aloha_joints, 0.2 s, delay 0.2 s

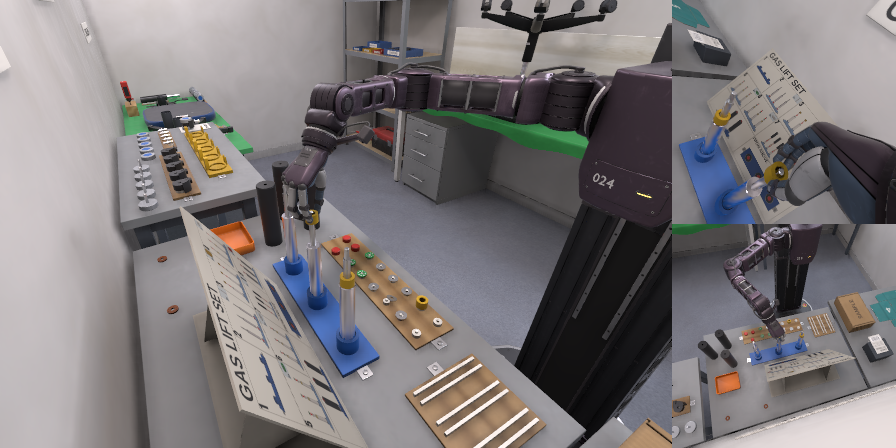R joints 89 59 -84 85 91 -57 1, 580 -263 237, -1 5 -100, 90 44 1, 18, tips 12 22 105, 20 52 106, 5 53 105, -9 36 47, -18 35 43. Torso joints 648. Base. Camera 775 243 561, -37 -76 -54, -89 45 -2
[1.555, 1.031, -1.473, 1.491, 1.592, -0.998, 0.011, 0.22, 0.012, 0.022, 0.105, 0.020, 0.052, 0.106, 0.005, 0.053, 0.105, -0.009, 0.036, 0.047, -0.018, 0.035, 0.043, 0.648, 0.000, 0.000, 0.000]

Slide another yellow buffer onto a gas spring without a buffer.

[1.467, 1.033, -1.483, 1.491, 1.558, -0.908, 0.003, 0.04, 0.013, 0.036, 0.101, 0.019, 0.044, 0.103, 0.005, 0.049, 0.103, -0.008, 0.035, 0.047, -0.018, 0.035, 0.043, 0.648, 0.000, 0.000, 0.000]
